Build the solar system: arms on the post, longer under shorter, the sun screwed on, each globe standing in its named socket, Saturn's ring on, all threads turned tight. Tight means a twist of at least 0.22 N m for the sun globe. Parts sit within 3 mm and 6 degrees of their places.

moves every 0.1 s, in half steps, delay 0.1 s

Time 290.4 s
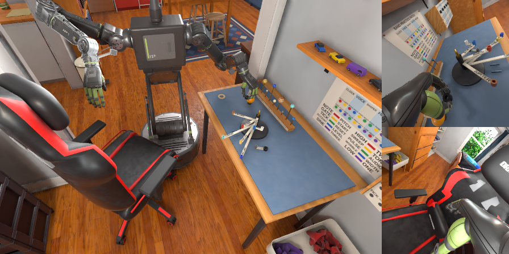C548 R394654442501600500512500401096t515488623i521606624m504606625r487607622l472604602e333587514 L579696483496600495423500564016t515468624i523438625m506437625r490458556l478459551e554688565

B500500461
B500500477
hold
hold
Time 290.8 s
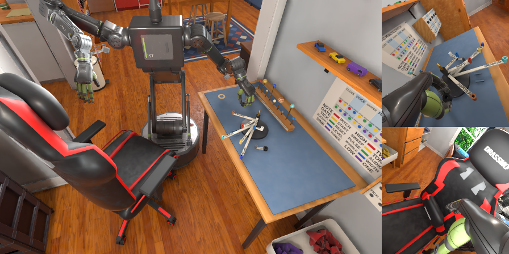C548 R386654447501600500504500400096t515488623i521606624m504606625r487607622l472604602e331587524 L573696473496600495428500570016t515468624i523438625m506437625r490458556l478459551e556688557

hold
hold
L509474488500512500500
L520448474500524500500
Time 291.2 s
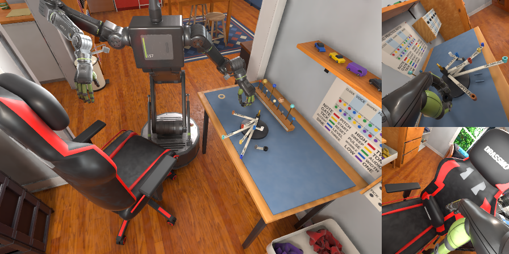C548 R386654447501600500504500400096t515488623i521606624m504606625r487607622l472604602e331587524 L574693472496600495431500572016t515468624i523438625m506437625r490458556l478459551e558687556

L526436465502530498500t501486496
L529434461502534498500
L529432461500536500500
L529436461498536500500
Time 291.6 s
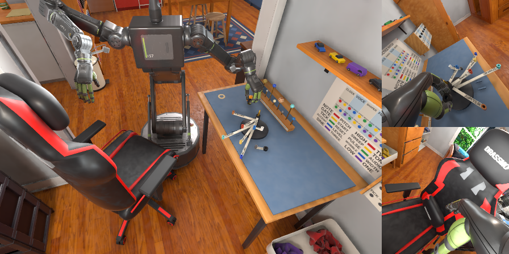C548 R386654447501600500504500400096t515488623i521606624m504606625r487607622l472604602e331587524 L580679464495600498451500587016t515469624i523438625m506437625r490458556l478459551e570677546

L529442461498536498500
L529448463500536498500
L527460463500536498500
L527470463500536498500
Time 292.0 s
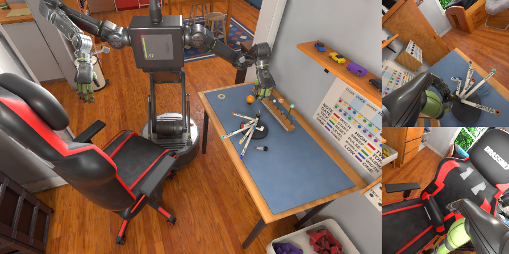C548 R386654447501600500504500400096t515488623i521606624m504606625r487607622l472604602e331587524 L587668456496600499478500597016t515469624i523438625m506437625r490458556l478459551e578666539

L526486467500532500500
L523504470498530500500
L517530477498528498500
L512550484498522498500
